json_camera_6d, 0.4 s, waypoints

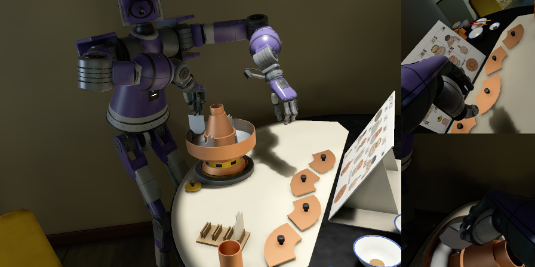R -19 -84 1365, 14 89 43, 44 -45 78, 0, tips 15 40 124, 23 53 125, 6 54 125, -10 43 56. L 289 -51 1258, 13 91 40, -45 -30 84, 29, tips 15 -25 124, 24 -69 125, 6 -69 125, -10 -40 66. Base. Camera 712, -14 -91 -40
{"right": {"position": [-0.019, -0.084, 1.365], "rotation": [-0.890, -0.081, 0.449, 0.435, -0.447, 0.781], "gripper": 0.000, "thumb": [0.015, 0.040, 0.124], "index": [0.023, 0.053, 0.125], "middle": [0.006, 0.054, 0.125], "ring": [-0.010, 0.043, 0.056]}, "left": {"position": [0.289, -0.051, 1.258], "rotation": [-0.883, 0.291, -0.368, -0.449, -0.300, 0.842], "gripper": 0.029, "thumb": [0.015, -0.025, 0.124], "index": [0.024, -0.069, 0.125], "middle": [0.006, -0.069, 0.125], "ring": [-0.010, -0.040, 0.066]}, "base": [0.000, 0.000, 0.000]}

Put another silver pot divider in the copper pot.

{"right": {"position": [-0.018, -0.065, 1.371], "rotation": [-0.890, -0.080, 0.449, 0.434, -0.452, 0.779], "gripper": 0.000, "thumb": [0.016, 0.050, 0.121], "index": [0.022, 0.047, 0.123], "middle": [0.006, 0.049, 0.123], "ring": [-0.010, 0.043, 0.056]}, "left": {"position": [0.288, -0.051, 1.258], "rotation": [-0.887, 0.287, -0.362, -0.443, -0.305, 0.843], "gripper": 0.029, "thumb": [0.015, -0.025, 0.125], "index": [0.024, -0.068, 0.126], "middle": [0.007, -0.068, 0.126], "ring": [-0.010, -0.040, 0.067]}, "base": [0.000, 0.000, -0.001]}
